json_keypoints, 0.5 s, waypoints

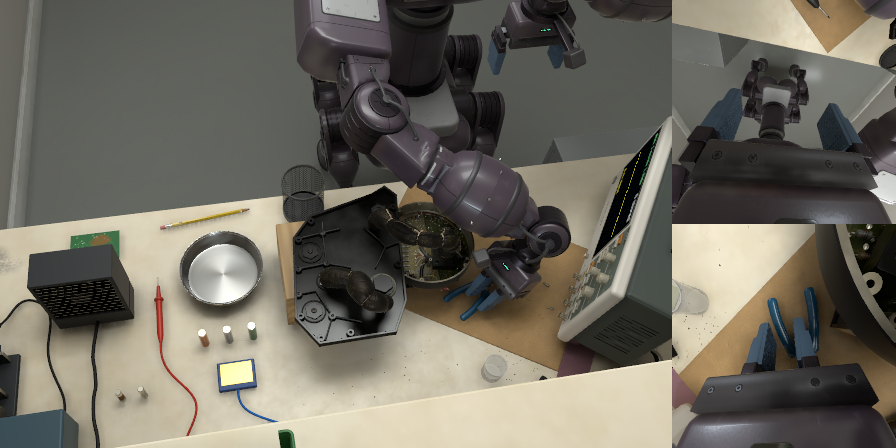R 809 -70 26, 24 -56 -79, -92 -39 -1, 25. L 531 17 330, 0 0 -100, 0 -100 0, 94. Camera 1289 -452 1138, -51 11 -85, 17 99 3
{"right": {"points": [780.3, -3.5, 121.0, 829.9, -61.7, 25.8, 788.6, -78.9, 25.3]}, "left": {"points": [530.7, 16.6, 450.2, 530.7, -40.4, 330.2, 530.7, 73.6, 330.2]}}

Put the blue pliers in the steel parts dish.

{"right": {"points": [780.2, -3.5, 121.3, 818.5, -66.5, 26.1, 800.1, -74.2, 25.8]}, "left": {"points": [531.0, 16.7, 450.5, 531.0, -40.2, 330.4, 531.0, 73.8, 330.5]}}
